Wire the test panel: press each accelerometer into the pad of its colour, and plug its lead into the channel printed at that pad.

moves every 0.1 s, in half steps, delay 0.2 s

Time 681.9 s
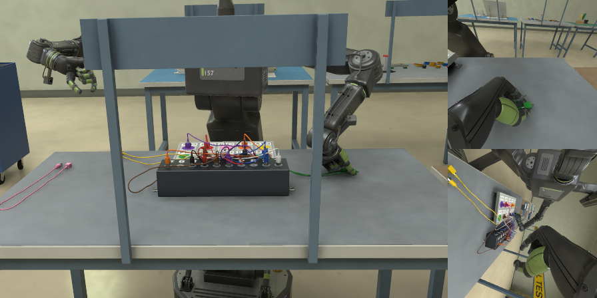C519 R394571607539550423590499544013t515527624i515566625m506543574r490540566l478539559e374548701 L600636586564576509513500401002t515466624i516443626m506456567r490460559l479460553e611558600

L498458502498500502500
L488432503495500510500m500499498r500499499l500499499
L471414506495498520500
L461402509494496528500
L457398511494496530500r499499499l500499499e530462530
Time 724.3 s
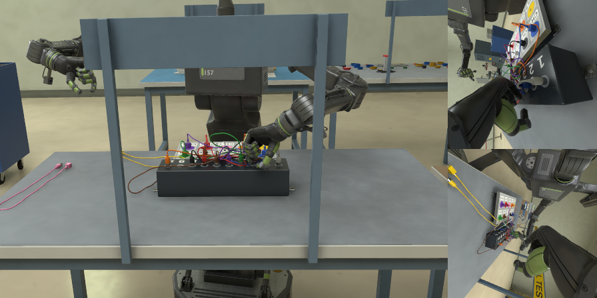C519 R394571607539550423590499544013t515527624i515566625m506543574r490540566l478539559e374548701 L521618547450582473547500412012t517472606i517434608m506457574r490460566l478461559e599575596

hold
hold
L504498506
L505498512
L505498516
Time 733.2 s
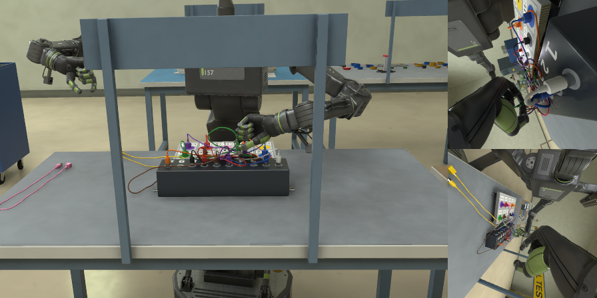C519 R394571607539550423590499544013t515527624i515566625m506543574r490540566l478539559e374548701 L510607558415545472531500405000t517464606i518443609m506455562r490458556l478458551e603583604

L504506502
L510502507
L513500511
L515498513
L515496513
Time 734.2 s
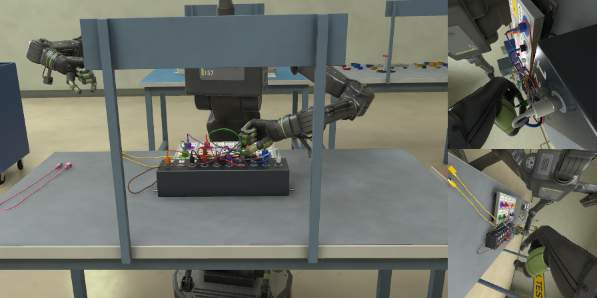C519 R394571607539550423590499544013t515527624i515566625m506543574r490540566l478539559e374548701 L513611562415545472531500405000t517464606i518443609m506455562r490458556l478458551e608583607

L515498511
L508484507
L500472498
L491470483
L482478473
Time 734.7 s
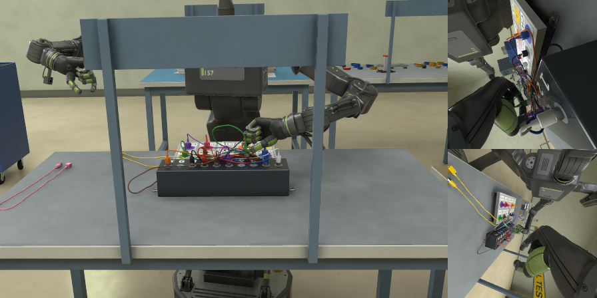C519 R394571607539550423590499544013t515527624i515566625m506543574r490540566l478539559e374548701 L516610564415545472531500405000t517464606i518443609m506455562r490458556l478458551e611582609

L480486472
L486490479
L493492489
hold
hold
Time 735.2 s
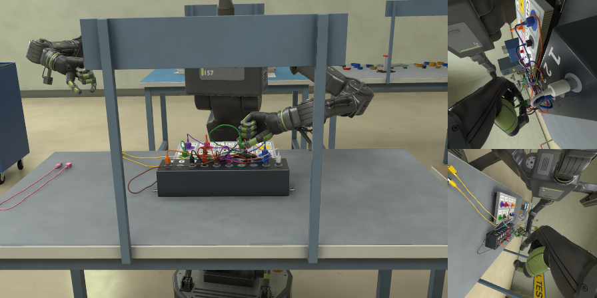C519 R394571606539550423590499544013t515527624i515566625m506543574r490540566l478539559e374548701 L512605558415545472531500405000t517464606i518443609m506455562r490458556l478458551e605582604

hold
hold
hold
L504500500
hold
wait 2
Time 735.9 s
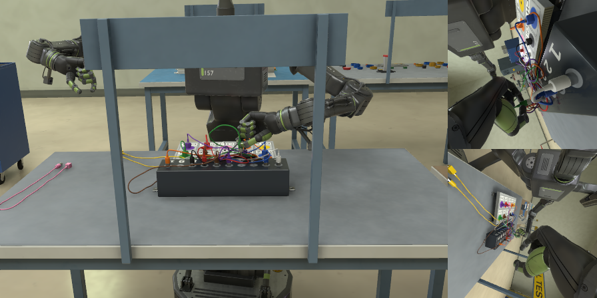C519 R394571607539550423590499544013t515527624i515566625m506543574r490540566l478539559e374548701 L512605557415545472531500405000t517464606i518443609m506455562r490458556l478458551e605582604

hold
L502506500
L502516500e498500498
L502522502
L502520502
L502518502
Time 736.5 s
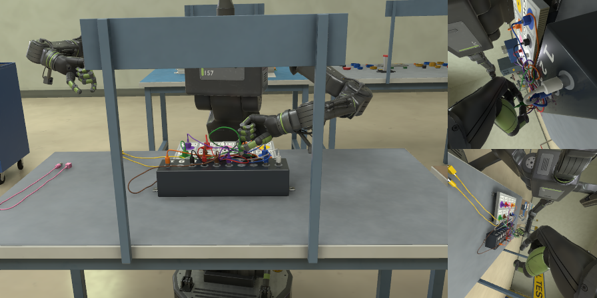C519 R394571607539550423590499544013t515527624i515566625m506543574r490540566l478539559e374548701 L512607557415545472531500405000t517464606i518443609m506455562r490458556l478458551e605582604

L502514502
L502512502
L502510502
hold
hold
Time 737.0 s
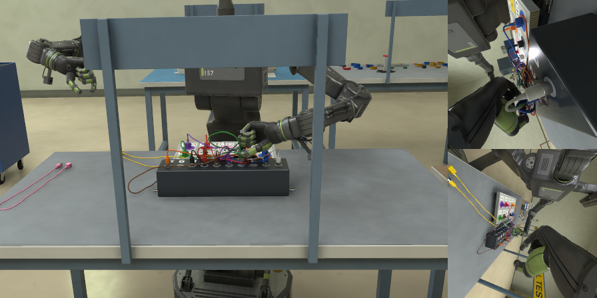C519 R394571607539550423590499544013t515527624i515566625m506543574r490540566l478539559e374548701 L512612557415544472531500405000t517464606i518443609m506455562r490458556l478458551e604584604

hold
L504502500
L504506500
L502508500
L502512500
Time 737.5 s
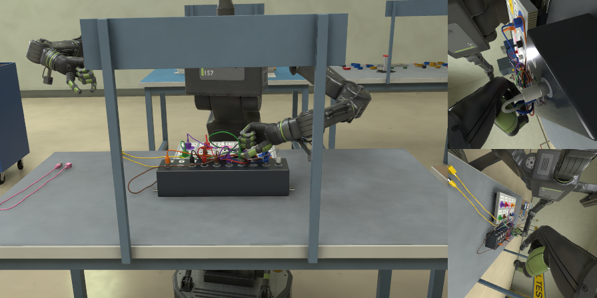C519 R394571607539550423590499544013t515527624i515566625m506543574r490540566l478539559e374548701 L512612557415544472531500405000t516464606i518443609m506455562r490458556l478458551e604584604

L504514500
L504514500
L504518500
L504520498
L504522498
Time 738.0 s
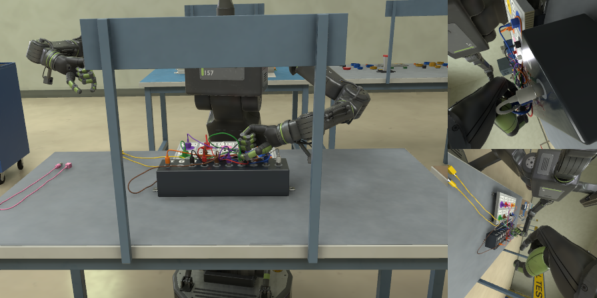C519 R394571607539550423590499544013t515527624i515566625m506543574r490540566l478539559e374548701 L512614557415544472531500405000t516464606i518442609m506455562r490458556l478458551e603585604

L502526498
L502528498
L502528498
L502530498
L504534498
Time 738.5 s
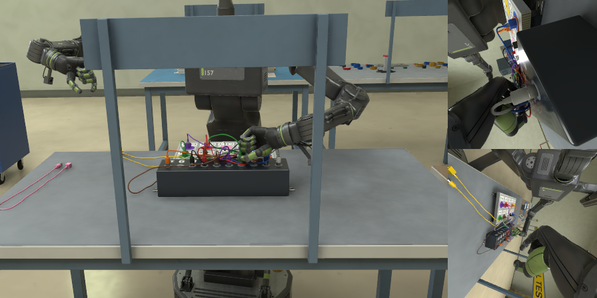C519 R394571607539550423590500544013t515527624i515566625m506543574r490540566l478539559e374548701 L512615557415544472531499405000t514463605i518442609m506455562r490458556l478458551e603586604

L502500496500500500500
L502500500
hold
hold
hold
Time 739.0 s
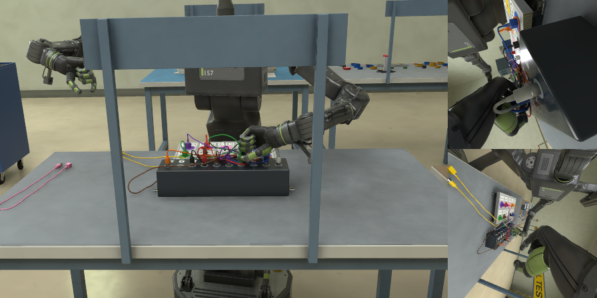C519 R394571607539550423590499544013t515527624i515566625m506543574r490540566l478539559e374548701 L512615557416546472531499405000t516463605i518442609m506455562r490458556l478458551e603586604

hold
L502502504502502502500r500499499
L502500504t505477485i506526481m500501502r500500501l500500501
L500498504t503491495i502511492m500501507r500500504l501502503
L500496504t502504500i500497498m500500508r500502508l501502505
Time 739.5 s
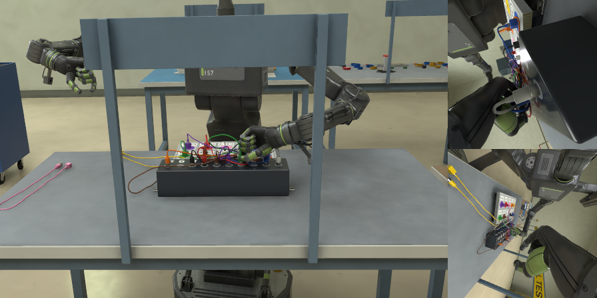C519 R394571607539550423590499544013t515527624i515566625m506543574r490540566l478539559e374548701 L512615557415545472531500405000t516463605i518442609m506455562r490457556l478458551e603586604

L500488504t502508501i499493499m500501508r500501505l501502507
L502478504t502508501i499492499m500500505
L502474502t501506501m500501504r500500502
L502474502t500502500i500499500m500500502l500500502
L502482502t500499500r500500502
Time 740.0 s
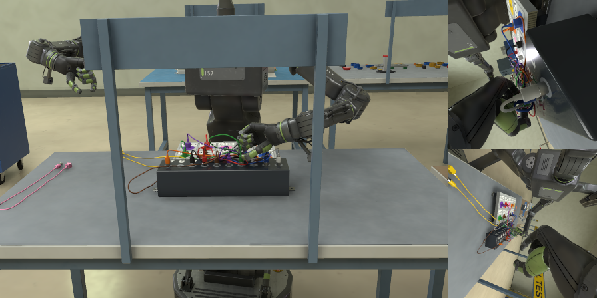C519 R394571607539550423590499544013t515527624i515566625m506543574r490540566l478539559e374548701 L512612557415545473531500405010t518471606i518435607m506457573r490459563l479461558e603585604

Lr500500502
Lr500501501
L502498500r500501501
Lt499496500i500505500
hold
L502500502t500496500i501505500
Lt500497500i500505500
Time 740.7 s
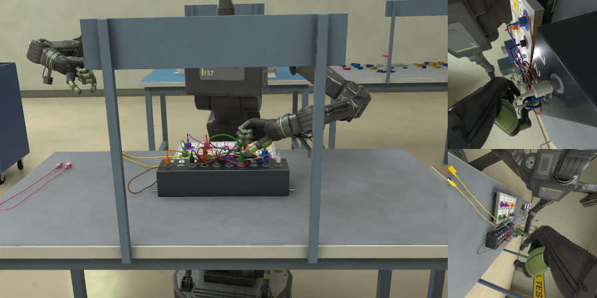C519 R394571607539550423590499544013t515527624i515566625m506543574r490540566l478539559e374548701 L512609557415545473531500405009t518471607i518436608m506457574r490460566l479461560e604584604

L502502500i500505500
L502502500t500498500i500505500
L502502502t500498500i501505500
L502502502t500497500i500505500
L502504502t500497500i500504500
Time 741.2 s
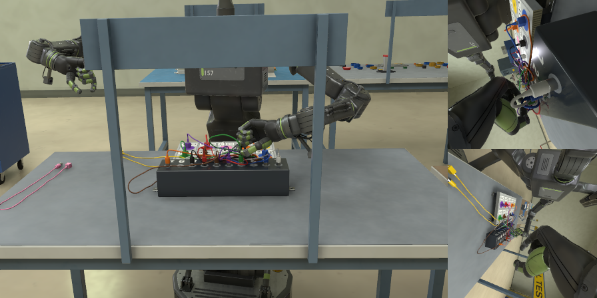C519 R394571607539550423590499544013t515527624i515566625m506543574r490540566l478539559e374548701 L511610557415545473531500405000t517465607i518444608m506457574r490460566l479461560e604585604

L502508502t500497500i500501500
L502512500t501498498i501503498
L502516500t502493496i502508495m500500498r500500498l500500498
L504520500t502489493i503513492m500500497r500500497l501500497
L506526498t502488493i502513492m500500497
